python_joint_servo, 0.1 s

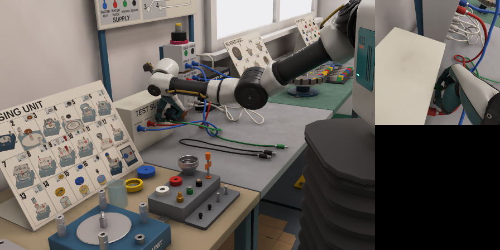R joints 47 28 46 -5 -86 117, 548 -581 74, 43 4 -90, -57 -76 -31, 1, tips 14 35 105, 19 58 108, 7 45 63, -10 43 56, -22 41 51. Torso joints 335. Base. Camera 376 759 548, 6 -94 -34, -100 -4 -4
arm.servo_j([0.825, 0.486, 0.807, -0.082, -1.495, 2.040])
arm.gripper.move(0.001)
arm.move_thumb(0.014, 0.035, 0.105)
arm.move_index(0.019, 0.058, 0.108)
arm.move_middle(0.007, 0.045, 0.063)
arm.move_ring(-0.010, 0.043, 0.056)
arm.move_little(-0.022, 0.041, 0.051)
torso.move(0.335)
base.move(0.000, 0.000, 0.000)

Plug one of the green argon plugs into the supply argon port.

arm.servo_j([0.908, 0.469, 0.673, -0.123, -1.451, 2.060])
arm.move_thumb(0.020, 0.058, 0.091)
arm.move_index(0.023, 0.034, 0.092)
arm.move_ring(-0.010, 0.044, 0.056)
arm.move_little(-0.021, 0.041, 0.052)
base.move(0.000, 0.000, 0.001)
